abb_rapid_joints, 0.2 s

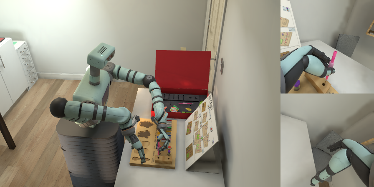R joints 35 143 -25 120 -100 71 -124, 400 -473 299, 0 0 -100, 64 -77 0, 81, tips 13 -10 103, 18 89 104, 3 90 105. L joints 97 12 -88 68 117 -12 49, 486 -277 134, -44 -74 -51, -86 51 1, 8, tips 13 -29 105, 18 -49 105, 3 -49 106. Torso joints 195. Base. Camera 562 -1288 1266, -13 80 -59, 99 14 -4
T_ROB_R: MoveAbsJ [34.9,142.7,-25.2,120.0,-99.8,70.6,-123.7], vmax, fine, tool0;
T_ROB_R: g_MoveTo 80.6;
T_ROB_R: Set_thumb [12.6,-10.3,103.3];
T_ROB_R: Set_index [17.8,89.0,104.3];
T_ROB_R: Set_middle [3.4,89.6,105.3];
T_ROB_L: MoveAbsJ [97.5,12.1,-87.7,67.6,116.7,-11.6,48.9], vmax, fine, tool0;
T_ROB_L: g_MoveTo 7.5;
T_ROB_L: Set_thumb [13.0,-28.9,104.7];
T_ROB_L: Set_index [18.2,-48.7,105.5];
T_ROB_L: Set_middle [3.2,-49.2,105.6];
Set_torso [195.4];
Set_base [0.0,0.0,0.0];

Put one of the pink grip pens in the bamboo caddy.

T_ROB_R: MoveAbsJ [34.9,142.8,-25.2,120.0,-99.8,70.6,-123.7], vmax, fine, tool0;
T_ROB_L: MoveAbsJ [100.6,12.0,-92.1,68.2,115.6,-9.4,51.8], vmax, fine, tool0;
T_ROB_L: g_MoveTo 0.0;
T_ROB_L: Set_thumb [13.9,-37.2,101.8];
T_ROB_L: Set_index [17.7,-43.2,103.6];
T_ROB_L: Set_middle [3.4,-46.2,104.5];
Set_base [0.0,0.1,0.0];
